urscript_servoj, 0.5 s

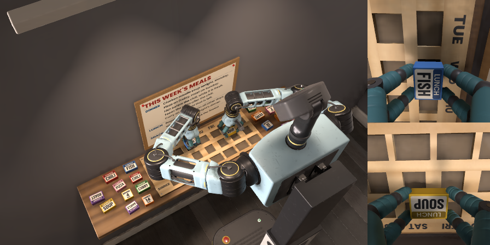R joints 57 19 -74 99 -120 99 164, 411 -16 72, -1 -1 -100, 1 100 -1, 44, tips 19 -30 130, 19 30 131, -19 30 131, -19 -30 131. L joints 74 45 -92 102 -105 80 58, 459 178 55, 0 1 -100, 100 1 0, 32, tips 19 23 130, 19 -25 131, -19 -25 131, -19 23 131. Torso joints 814. Base. Camera -312 601 1461, 51 -26 -82, -49 -87 -3
servoj([0.9982, 0.3270, -1.2914, 1.7295, -2.0955, 1.7223, 2.8619]) # right
rq_move(155) # right
set_thumb([0.019, -0.030, 0.130]) # right
set_index([0.019, 0.030, 0.131]) # right
set_middle([-0.019, 0.030, 0.131]) # right
set_ring([-0.019, -0.030, 0.131]) # right
servoj([1.2855, 0.7937, -1.6068, 1.7746, -1.8255, 1.3885, 1.0195]) # left
rq_move(182) # left
set_thumb([0.019, 0.023, 0.130]) # left
set_index([0.019, -0.025, 0.131]) # left
set_middle([-0.019, -0.025, 0.131]) # left
set_ring([-0.019, 0.023, 0.131]) # left
set_torso([0.814])
set_base([0.000, 0.000, 0.0000])

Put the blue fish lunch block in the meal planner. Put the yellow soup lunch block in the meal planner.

servoj([0.9998, 0.3211, -1.2915, 1.7233, -2.0986, 1.7182, 2.8605]) # right
rq_move(189) # right
set_thumb([0.019, -0.014, 0.126]) # right
set_index([0.019, 0.005, 0.123]) # right
set_middle([-0.019, 0.005, 0.123]) # right
set_ring([-0.019, -0.006, 0.123]) # right
servoj([1.2688, 0.7728, -1.6133, 1.7533, -1.8444, 1.3651, 1.0231]) # left
rq_move(216) # left
set_thumb([0.019, 0.008, 0.125]) # left
set_index([0.019, 0.000, 0.121]) # left
set_middle([-0.019, 0.001, 0.121]) # left
set_ring([-0.019, -0.001, 0.121]) # left
set_base([0.000, 0.000, 0.0001])
